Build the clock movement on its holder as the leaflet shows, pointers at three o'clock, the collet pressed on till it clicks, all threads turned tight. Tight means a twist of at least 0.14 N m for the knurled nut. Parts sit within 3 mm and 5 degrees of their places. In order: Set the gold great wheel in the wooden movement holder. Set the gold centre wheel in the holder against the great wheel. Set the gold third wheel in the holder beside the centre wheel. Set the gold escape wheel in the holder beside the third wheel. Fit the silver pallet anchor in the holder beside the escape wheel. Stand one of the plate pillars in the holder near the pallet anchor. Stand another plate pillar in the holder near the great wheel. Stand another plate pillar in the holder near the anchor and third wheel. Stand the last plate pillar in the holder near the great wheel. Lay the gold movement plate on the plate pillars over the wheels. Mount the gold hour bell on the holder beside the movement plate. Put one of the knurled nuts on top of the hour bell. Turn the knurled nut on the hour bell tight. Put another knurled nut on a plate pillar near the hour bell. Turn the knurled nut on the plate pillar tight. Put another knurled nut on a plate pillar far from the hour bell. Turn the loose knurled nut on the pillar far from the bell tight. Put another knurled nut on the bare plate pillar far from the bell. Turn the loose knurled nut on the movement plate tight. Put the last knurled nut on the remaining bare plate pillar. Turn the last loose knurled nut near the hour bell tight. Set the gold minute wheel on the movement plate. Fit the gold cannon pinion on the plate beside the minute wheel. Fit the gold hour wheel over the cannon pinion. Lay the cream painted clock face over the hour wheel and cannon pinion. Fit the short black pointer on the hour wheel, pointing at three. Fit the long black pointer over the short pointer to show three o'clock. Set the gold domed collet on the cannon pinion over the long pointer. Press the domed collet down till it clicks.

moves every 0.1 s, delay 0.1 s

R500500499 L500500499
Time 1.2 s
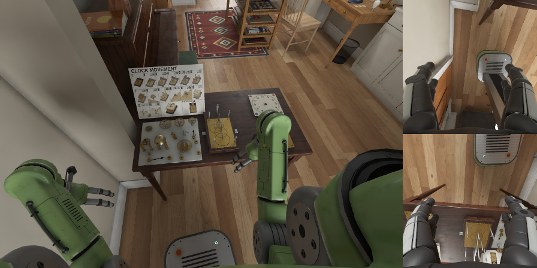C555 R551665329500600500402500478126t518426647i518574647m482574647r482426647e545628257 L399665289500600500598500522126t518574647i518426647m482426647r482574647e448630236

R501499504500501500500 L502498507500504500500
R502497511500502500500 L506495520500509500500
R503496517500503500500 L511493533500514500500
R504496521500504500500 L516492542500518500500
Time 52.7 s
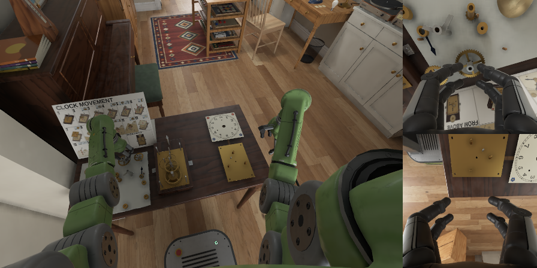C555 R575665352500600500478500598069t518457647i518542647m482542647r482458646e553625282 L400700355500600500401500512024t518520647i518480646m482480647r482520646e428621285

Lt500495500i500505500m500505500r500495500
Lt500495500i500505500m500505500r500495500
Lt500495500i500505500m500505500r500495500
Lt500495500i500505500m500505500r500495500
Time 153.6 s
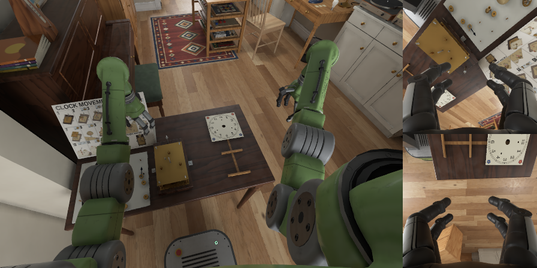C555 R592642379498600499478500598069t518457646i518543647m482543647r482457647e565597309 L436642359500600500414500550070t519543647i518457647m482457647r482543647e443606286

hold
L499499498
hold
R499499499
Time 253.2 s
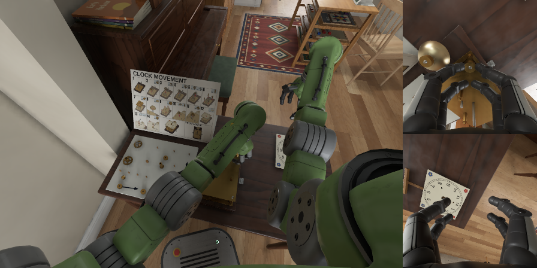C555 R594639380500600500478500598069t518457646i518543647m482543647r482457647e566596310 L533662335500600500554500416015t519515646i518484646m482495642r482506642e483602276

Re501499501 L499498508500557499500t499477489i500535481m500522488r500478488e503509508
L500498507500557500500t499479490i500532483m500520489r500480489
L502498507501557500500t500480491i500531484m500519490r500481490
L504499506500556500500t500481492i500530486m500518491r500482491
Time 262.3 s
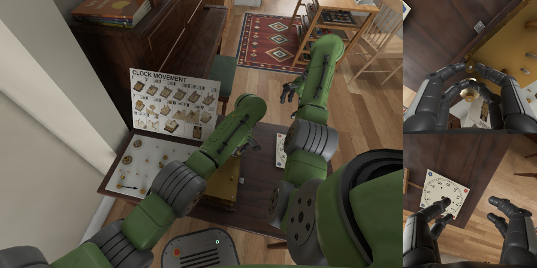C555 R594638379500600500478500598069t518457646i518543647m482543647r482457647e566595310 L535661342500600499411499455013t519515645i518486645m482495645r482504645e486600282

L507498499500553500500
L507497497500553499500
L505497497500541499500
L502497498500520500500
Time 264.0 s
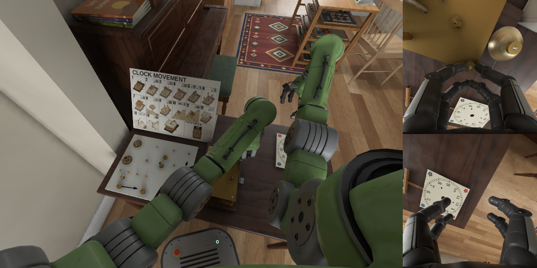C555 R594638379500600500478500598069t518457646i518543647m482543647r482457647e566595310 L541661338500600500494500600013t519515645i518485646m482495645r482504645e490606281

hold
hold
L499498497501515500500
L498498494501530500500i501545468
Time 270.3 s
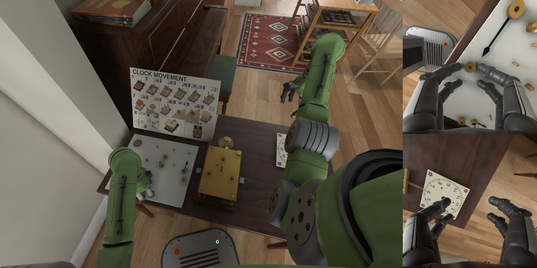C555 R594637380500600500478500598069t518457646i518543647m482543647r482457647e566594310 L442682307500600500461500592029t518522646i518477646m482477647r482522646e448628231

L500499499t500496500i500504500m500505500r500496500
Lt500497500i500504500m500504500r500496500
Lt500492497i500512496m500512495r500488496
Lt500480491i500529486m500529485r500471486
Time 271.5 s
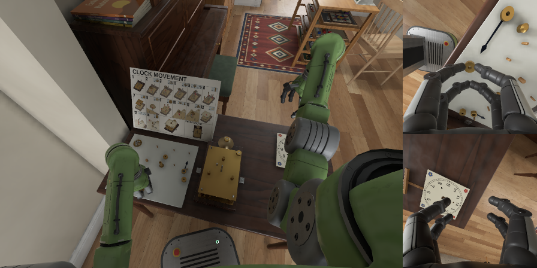C555 R594637380500600500478500598069t518457646i518543647m482543647r482457647e566594310 L442675308499600500461500592014t518515646i518484645m482496642r482506642e448625232

L528485498500470500500t500488495i500518493m500508497r500492497
L535485498500463499500t500489495i500517493m500507497r500493497e499487502
L537484498500460499500t500491497i500513496m500503499r500497499e499492505
L537484497500458499500t500493498i500510497m500501500r500499500e500496507
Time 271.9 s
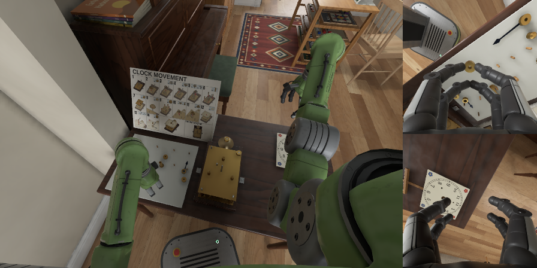C555 R594637380500600500478500598069t518457646i518543647m482543647r482457647e566594310 L453668307499600500428499570015t518515646i518484646m482495643r482507643e448620231

L537484496500458499500t500494498i500508497m500499500r500501500e501498509
L536483495500458499500t500495498i500507498m500497501r500502501e502498510
L536483494500458499500t500497498i500505498m500496501r500504501e504497511
L536483493500458499500t500498499i500504499m500496502r500504502e505496511
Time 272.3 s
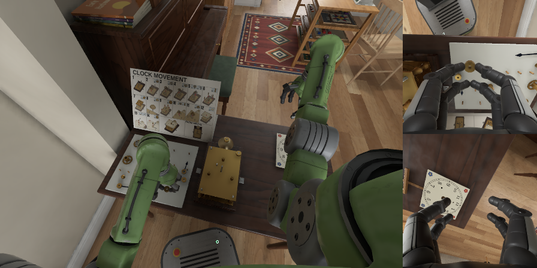C555 R594638380500600500478500598069t518457646i518543647m482543647r482457647e566594310 L469662306499600500401499515016t518516646i518483646m482493643r482508644e448619234

L536483492500458499500i500503499e506494512
L535484491499458499500t500494498i500508497m500502499r500498499
L535487491499459499500t500490496i500513495m500508496r500492496e508492511
L536492489500460499500e510499511
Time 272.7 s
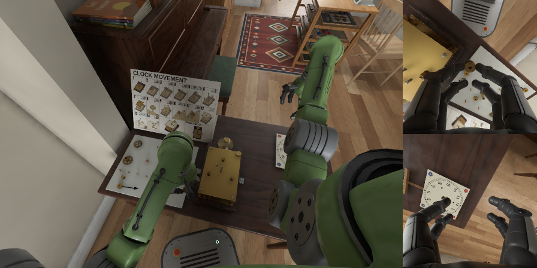C555 R594639380500600500478500598069t518457646i518543647m482543647r482457647e566595310 L485656303499600500411499454017t518516646i518483646m482490645r482511645e450616238

L537495489500460499500t500491497m500505498e511500510
L538497489500460499500t500491497i500514495m500504499r500496499e512498509
L538499488500460499500t500490497m500505499r500495499e514499509
L539498487500459499500e516499509
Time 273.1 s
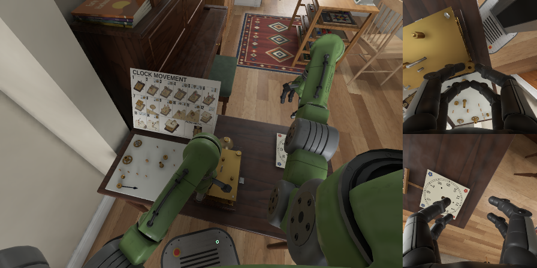C555 R594638380500600500478500598069t518457646i518543647m482543647r482457647e566594310 L501652299499600500452499412016t518515646i518484646m482494643r482507643e455615243

L536498488500462499500t500493498i500510497m500501500r500499500e516499508
L529498490500470499500t500495498i500508497m500498500r500501500e514499507
L519502493500480499500t500496499i500506499m500497501r500503501
L507509496t500497499i500505499m500496501r500504501
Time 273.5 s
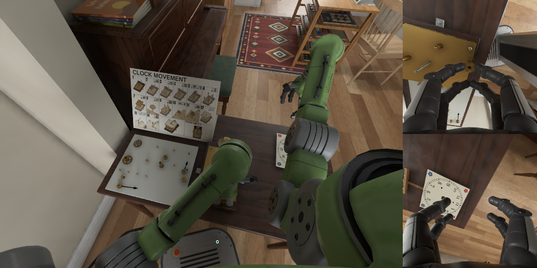C555 R594638380500600500478500598069t518457646i518543647m482543647r482457647e566594310 L517652294499600499504500400016t518515647i518483646m482494644r482508644e461613246

L500511498t500497499i500504499m500496502r500504501
Lt500498499i500503499m500496501r500504501
Lm500497501
Lt500498499i500502499r500502501
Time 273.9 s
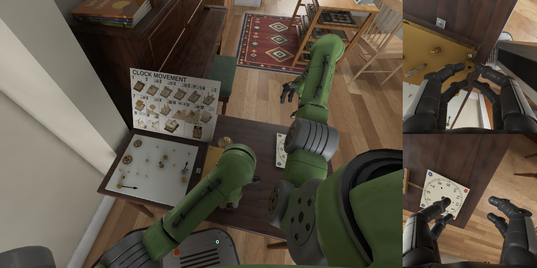C555 R594638380500600500478500598069t518457646i518543647m482543647r482457647e566594310 L519655293500600499512499401017t518516647i518483647m482489645r482512645e462615246

Li500503499
L504500500t500496498i500507497m500503499r500497499
L510499500t500495498i500508497m500504498r500495498
L511499500t500494498i500509497m500505498r500495498
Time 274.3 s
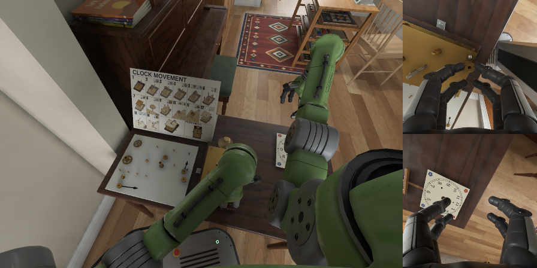C555 R594638380500600500478500598069t518457646i518543647m482543647r482457647e566594310 L520655294500600499511499401017t518516646i518483646m482489645r482512645e463616247

L506501500t500492497i500512496m500506497r500494497
L501502499t500491497m500506498r500495498
L499501498t500492497i500511496m500503499r500497499
L499501498t500493498i500510497m500501500r500499500
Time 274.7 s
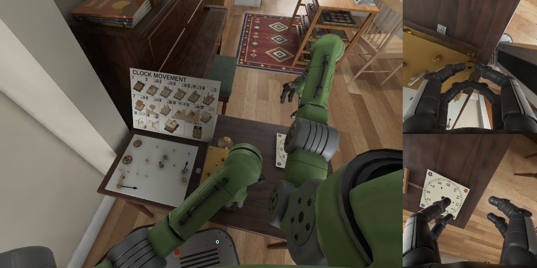C555 R594638380500600500478500598069t518457646i518543647m482543647r482457647e566594310 L522656294500600499511499401016t518515646i518484646m482494643r482508643e465615248

L499502499t500494498i500508497m500499500r500500501
L499503499t500495498i500507498m500498501r500502501
L499503499t500496499i500505499m500497502r500503501
L499503499t500497499i500504499m500496502r500504501
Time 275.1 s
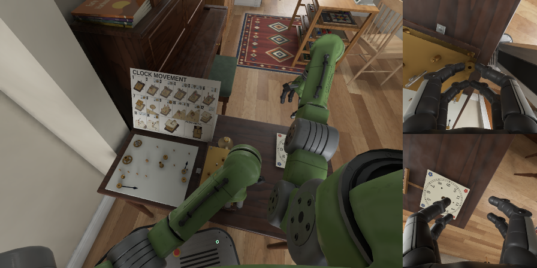C555 R594638380500600500478500598069t518457646i518543647m482543647r482457647e566594310 L522657294500600499511499401017t518516646i518483646m482493644r482509644e465616248

Lt500498499i500503499m500496501r500504501
Lm500497501
Lm500497501r500503501
Lt500496499i501506498m500502500r500498500
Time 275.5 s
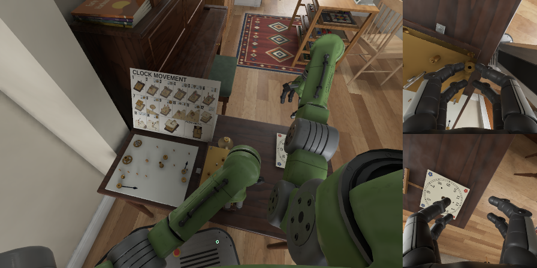C555 R594638380500600500478500598069t518457646i518543647m482543647r482457647e566594310 L522658294500600499511499401018t518516646i518483647m482488646r482513645e464617248

L500500499t500492498i501511496m500507497r500493498
L500503499t500492497i501512496m500508497r500492497
L499505499t500493498i501510497m500504499r500496499
L499505499t500495499i501508498m500499501r500501501
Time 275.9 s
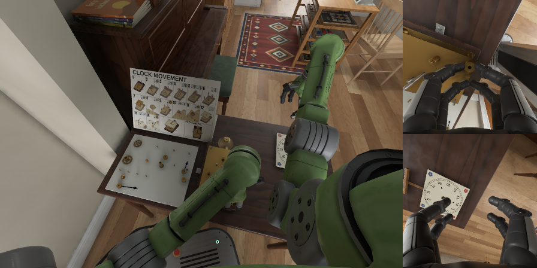C555 R594638380500600500478500598069t518457646i518543647m482543647r482457647e566594310 L523659294500600499511499401016t518515646i518483647m482494644r482508644e464617248

L499503501501513500500t500496499i501506498m500497501r500503501
L499501504501536500500t500496499i501504499m500496501r500503501e502502503
L501501507500552500500t500497499i501503499r500504501e504500505
L503501508500557500500i501503499m500497501e506499506
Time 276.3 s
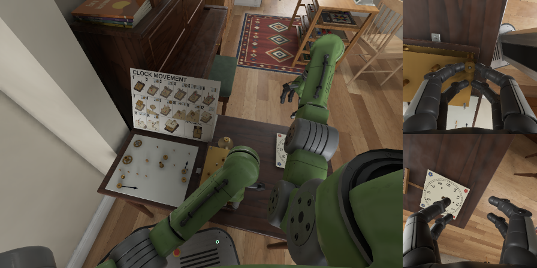C555 R594638380500600500478500598069t518457646i518543647m482543647r482457647e566594310 L523660295500600500477500403017t519516647i518483647m482491645r482510645e465618248

L504501507500558500500t500498499i501503499e506499506
L505500505501559500500i501502500m500498501r500502501e506501506
L507500504501559500500i501502500
L508500502500559500500e507501506
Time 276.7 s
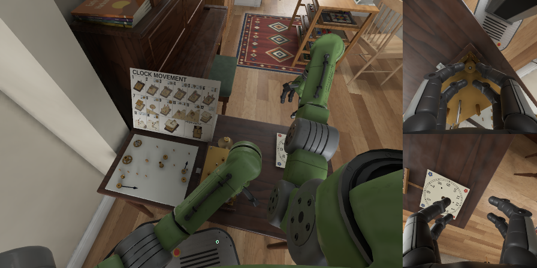C555 R594637380500600500478500598069t518457646i518543647m482543647r482457647e566594310 L525660298500600500411500455018t519516647i518483647m482488646r482513646e467617251

L508499500500558500500i501503499m500499500r500501500e506498504
L508499498500558500500i501502499e505499503
L508499496500558500500e505501502
L507499494500559499500i501503499e504500501
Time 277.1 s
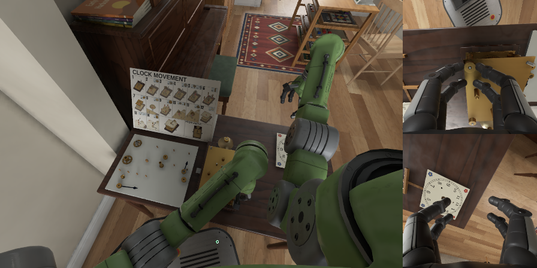C555 R594637380500600500478500598069t518457646i518543647m482543647r482457647e566594310 L529660299500600499408500540018t519516647i518482647m482487646r482514646e470618252

Re500499501 L506499493500558499500i501503499e503502499
L504499491501558500500t500498499i501503499e501501498
L503499490501558500500i501503499e499499497
L501499490500559500500i501503499e498498497
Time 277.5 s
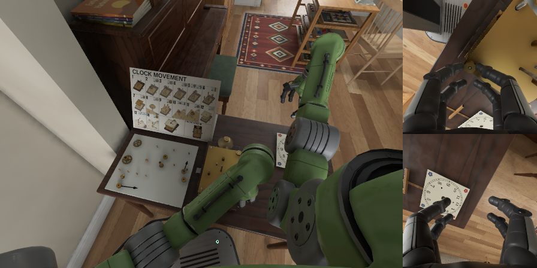C555 R594637380500600500478500598069t518457646i518543647m482543647r482457647e566593310 L531660296500600500471500596018t519517647i518482647m482487646r482514646e471618252

L499500490500559500500t499496498i501505498m500502499r500498499e497500497
L497500490500558500500t499494498i501508497m500505498r500495498e496502496
L495499491500558500500t500493498i501509497m500506498r500494498e495502496
L493499492500558500500t500491497i501513495m500509497r500491497e494501496
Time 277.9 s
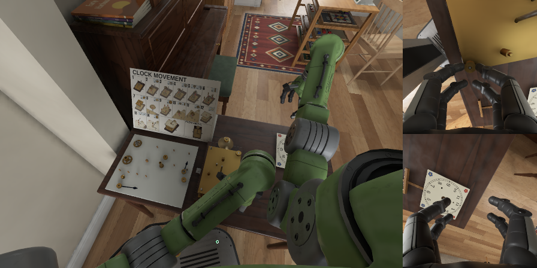C555 R594638380500600500478500598069t518457646i518543647m482543647r482457647e566594310 L531660292500600500555500584017t518516646i518483647m482490645r482511645e470619250

L492499494500558500500i501512496m500506498r500494498e493501496
L491499495500559500500t500493498i501509497m500501500r500499500e493502497
L491499497500559500500t500495499i501507498m500498501r500502501
L490499499500558500500t500496499i501506498m500497501r500503501
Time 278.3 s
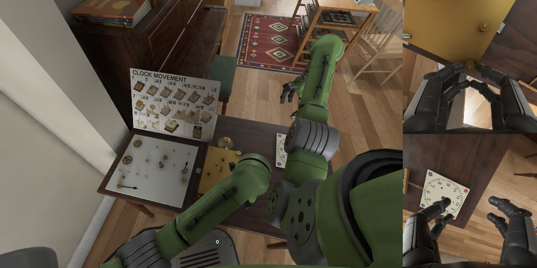C555 R594638380500600500478500598069t518457646i518543647m482543647r482457647e566594310 L527660290500600500599500511017t519516647i518483647m482494644r482508644e467619248

L492499500500545500500t500497499i501505499m500496501r500504501
L496500500500522500500i501504499m500496501r500504501
Li501504499
Lt500497499i501504499m500498501r500502501
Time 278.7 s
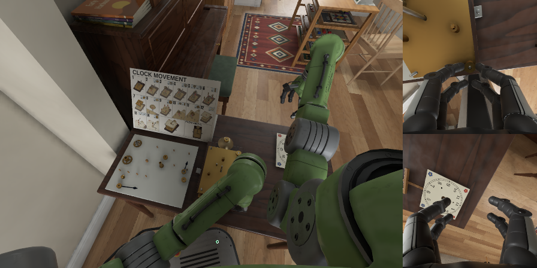C555 R594638380500600500478500598069t518457646i518543647m482543647r482457647e566594310 L525660290500600500592500460018t519516647i518483647m482490645r482512645e466623247

Lt500498499i501503499m500498501r500502501
L499499499500500500500t500499499i501502499m500499500r500501500
Lt500499500i500501500m500501499r500499499
Lt500501500i500499500m500500499r500500499
Lt500501500i500498500m500499500r500501500
L501499498500488500500t500502500i500497500m500497500r500503500
L505499498500465500500t500503500i500497500m500496500r500504500
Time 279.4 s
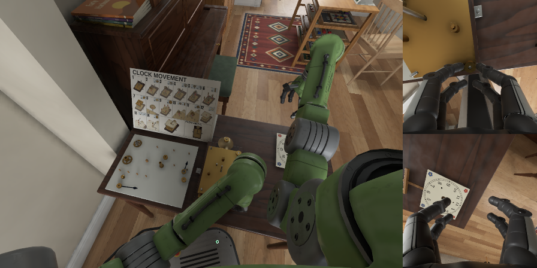C555 R594638380500600500478500598069t518457646i518543647m482543647r482457647e566594310 L525660290500600500593500462021t519518647i518481647m482488645r482513645e466622248

L507500499500449500500t500504500i500496500m500492501r500506501
L508500500501444500500i500498499m500493501r500506501
L508499501501444500500m500494501
L507499503500444500500r500503501e506491504
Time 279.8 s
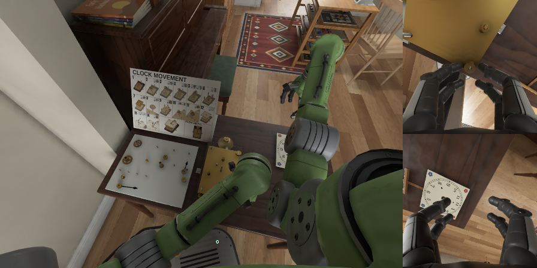C555 R594638380500600500478500598069t518457646i518543647m482543647r482457647e566594310 L529660291500600500594500535028t519522647i518478647m482481646r482520646e467618248

L505499504500444500500
L504499505500444500500
L503499506500443500500
L501499508501443500500e503494504
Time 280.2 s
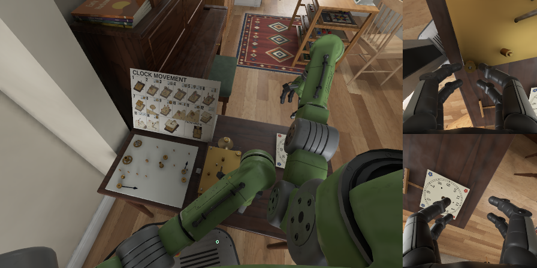C555 R594638380500600500478500598069t518457646i518543647m482543647r482457647e566594310 L531660293499600499537501593029t519522647i518478646m482478646r482522647e469614249

L499499508501444500500e502498504
L498500507500444499500e501500504
L496499506500444499500e500499503
L494500506500444500500e499500502
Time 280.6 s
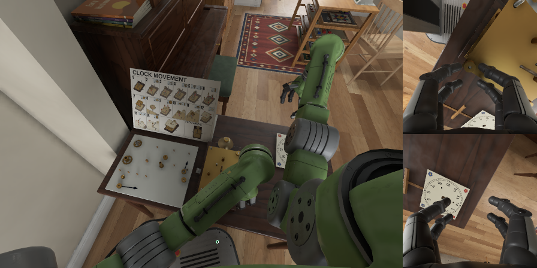C555 R594638380500600500478500598069t518457646i518543647m482543647r482457647e566594310 L531660297500600499454501589029t519522647i518478646m482478646r482522647e470612251

L493499505500444500500e499500502
L492500503500443500500e498502501
L491499501500443500500e496502499
L491499500500443500500e496502499
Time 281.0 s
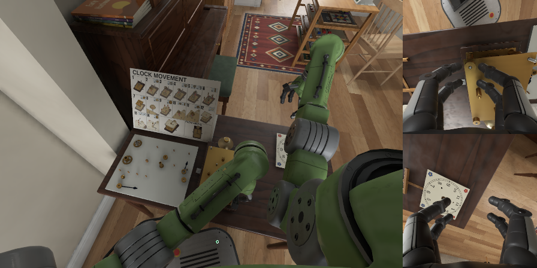C555 R594638380500600500478500598069t518457646i518543647m482543647r482457647e566594310 L528660299500600500403500525029t519522647i518478646m482478646r482522647e469612251

L491499498500444500500e496503498
L491499496500444500500e495504497
L492500495500444500500e495502496
L493500493500444500500e495501496
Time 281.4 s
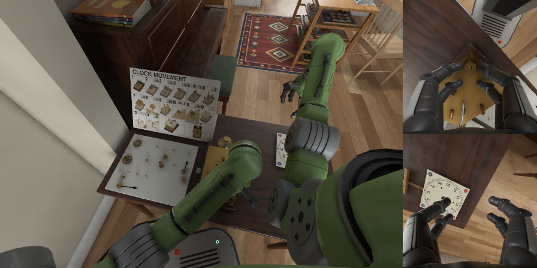C555 R594637380500600500478500598069t518457646i518543647m482543647r482457647e566593310 L524659298501600500417500444029t519522647i518478646m482478646r482522647e466613250

L494500492500443501500e495501495
L496499491500443500500
L498499490500444500500
L499500490500444500500
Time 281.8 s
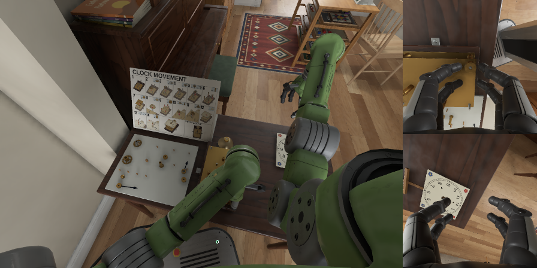C555 R594637380500600500478500598069t518457646i518543647m482543647r482457647e566593310 L523659295500600500487500401029t519522647i518478646m482478646r482522647e464612248

L500500493500456500500
L500499496500479500500
hold
hold
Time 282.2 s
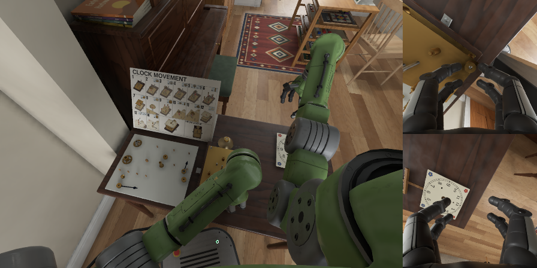C555 R594637380500600500478500598069t518457646i518543647m482543647r482457647e566593310 L523659293500600500537500407029t519522647i518478646m482478646r482522647e463610246

hold
Re500499501 L499501499t500494499i500504500m500504500r500495499e501505501
Lr500495499e500507500
L499500498t500494500i500504500m500504500r500495500
L499500499500503500500t499500500i500504500m500504500r500497500
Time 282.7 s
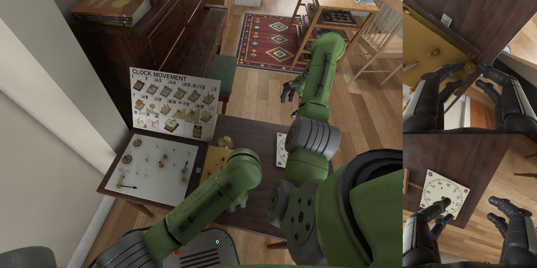C555 R594637380500600500478500598069t518457646i518543647m482543647r482457647e566592310 L523659293500600500536500407022t519518647i518480646m482481646r482518646e463610246

L498500502500523500500t500497499i500504499m500504499r500497499
L498500506500544500500t500488495i500516494m500516494r500485494
L500500508500554500500t500480491i500526488m500525488r500475488
L501500508500556500500t500477488i500531484m500526485r500474485
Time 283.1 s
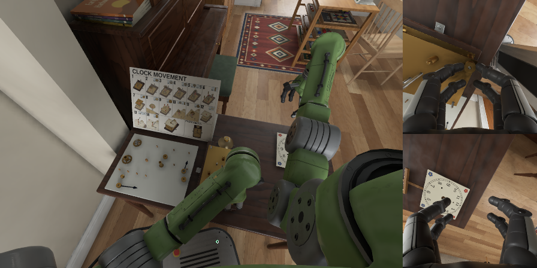C555 R594636380500600500478500598069t518457646i518543647m482543647r482457647e566592310 L523659294500600500504500400017t519516646i518483646m482488645r482512645e463612247

L503499507500557500500m500519489r500481489
L504499506500556500500t500478490i500529486m500518490r500481490
L506499505500556499500t499480491i500527487m500516492r500483492
L507499504500556499500t499481492i500526488m500515493r500485493
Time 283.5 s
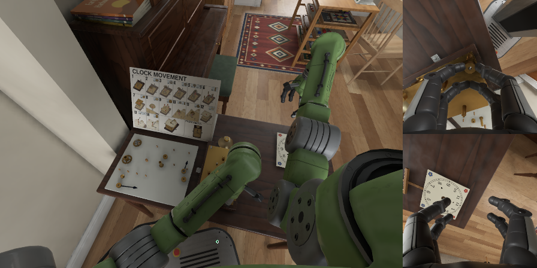C555 R594636380500600500478500598069t518457646i518543647m482543647r482457647e566592310 L524659298500600500428500431014t519515646i518485645m482495642r482505642e466615250

L507499502500556500500t499482492i500523489m500514493r500486493
L508499500501556500500t500483493i500521491m500512494r500489494e508503505
L508499498501556500500t500486494i500518492m500509496r500491496
L508499496500556500500t500487495i500516494m500507497r500493497e505499502
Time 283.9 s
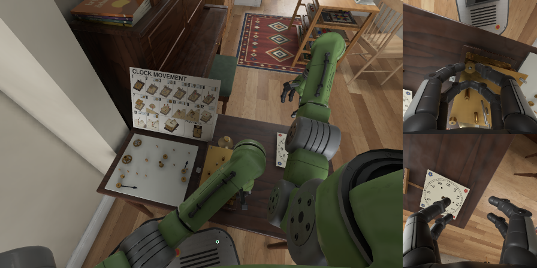C555 R594636380500600500478500598069t518457646i518543647m482543647r482457647e566592310 L527659299500600500400500508015t519515646i518485646m482494642r482505642e470618252

L507499494500556500500t500488496i500515495m500505498r500495498e504497500
L506499493500556499500t500489496i500513495m500504498r500496498e503498499
L504500492500556499500t500490496i500511496m500502499r500498499e502501499
L503500491500556500500t499492497i500508497m500499500r500501500e501501498
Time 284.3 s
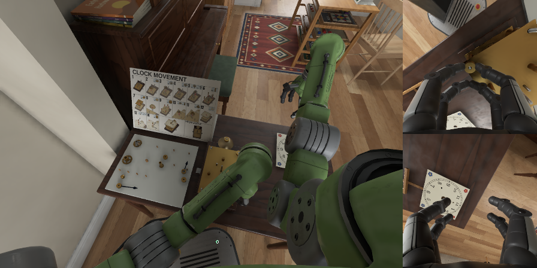C555 R594637380500600500478500598069t518457646i518543647m482543647r482457647e566593310 L530660297500600500439500579015t519515647i518484646m482494643r482506643e471618252

L501499490500556500500t499494498i500506498m500498501r500502501e499500497
L499499490500556500500t499495498m500497501r500503501e498501496
L497500490500556500500m500498501r500502501e496501495
L496500491500556500500i500506498e496501495
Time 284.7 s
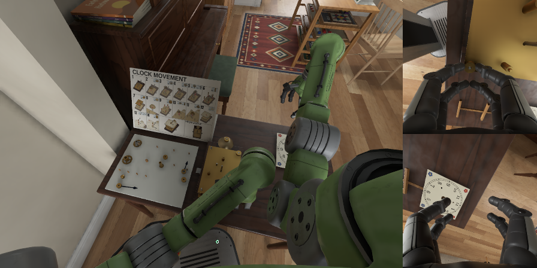C555 R594637380500600500478500598069t518457646i518543647m482543647r482457647e566593310 L531660294500600500518500598016t518516647i518483646m482492644r482508644e471618251

L494500492500556500500t500493498i500508498m500501500r500499500e495500495
L493500493500556500500t500492497i500509497m500503499r500497499e494501495
L492500495500556500500i500510497e494502496
L491500496500556500500t500493497i500508497m500501499r500499499e494504497
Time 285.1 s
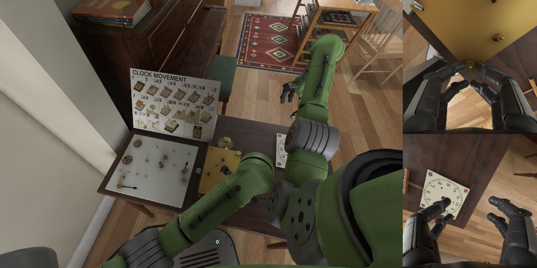C555 R594638380500600500478500598069t518457646i518543647m482543647r482457647e566593310 L529661291500600500585500552016t518516647i518484646m482492644r482508644e468619249

L490499498500556500500t500494498i500507497m500498500r500502500
L491499500500553500500t500495498i500505498m500497501r500503501
L494500500500533500500t500493498i500507498m500500501r500501501
L497500499500512500500t500491497i500511497m500504499r500496499
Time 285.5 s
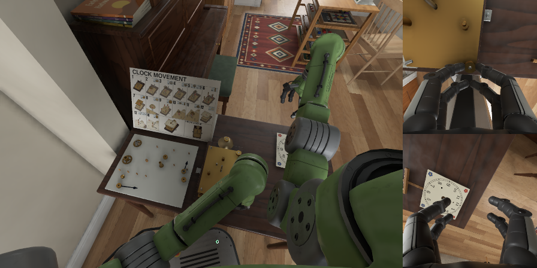C555 R594637380500600500478500598069t518457646i518543647m482543647r482457647e566593310 L526660290500600500596500473016t519516647i518484646m482491644r482509644e466622247

Lr500496498
Lt500495498i500505498m500498500r500502500
L499499499t500497499i500503499m500497501r500503501
Lt500499500i500501500m500499501r500501501
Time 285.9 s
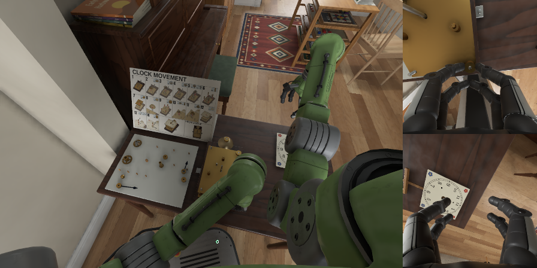C555 R594637380500600500478500598069t518457646i518543647m482543647r482457647e566593310 L525660290500600500593500463016t519516647i518484646m482492644r482507643e466622247

L499498499t499500500i500500501m500501500r500499500
Lt500501500i500499500m500500499r500499500
L500499499500496500500t500501499i500498499m500499499r500501499
L503499499500476500500t500502499i500498499m500497500r500503500
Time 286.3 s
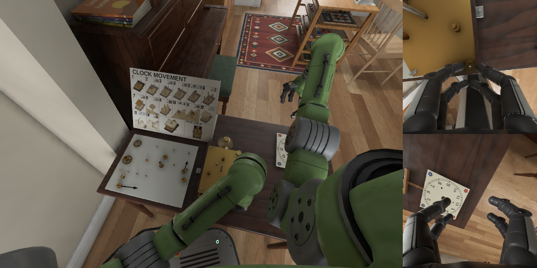C555 R594637380500600500478500598069t518457646i518543647m482543647r482457647e566593310 L525660290500600500593500463019t519517647i518482647m482491644r482508644e466622247

L506499498500455500500t500505500i500495500m500492501r500508501
L508499499500446500500t500505500i500497500m500491502r500510502
L508499500500444500500t500502500m500491502r500509502
L507499502501444500500
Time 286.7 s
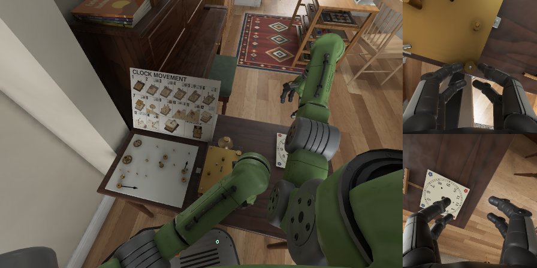C555 R594637380500600500478500598069t518457646i518543647m482543647r482457647e566593310 L528660290500600500598500518028t519522647i518479646m482485645r482515645e467618248

L506500504501444500500m500496501r500504501e505493504
L505500505500444499500
L504499506500444499500
L502499507500443500500e504493505
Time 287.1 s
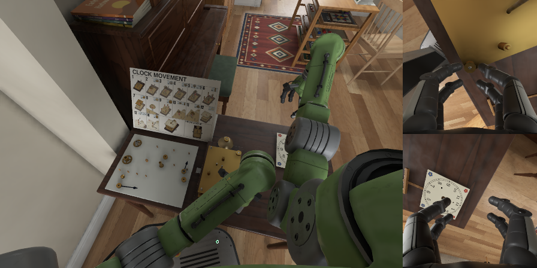C555 R594637380500600500478500598069t518457646i518543647m482543647r482457647e566593310 L531660292500600500553500585028t519522647i518478646m482479646r482521646e469614249

L500499507500444500500e504497505
L498499507500444500500e502499504
L496499507501443500500e501499504
L494500506501443500500e500500503
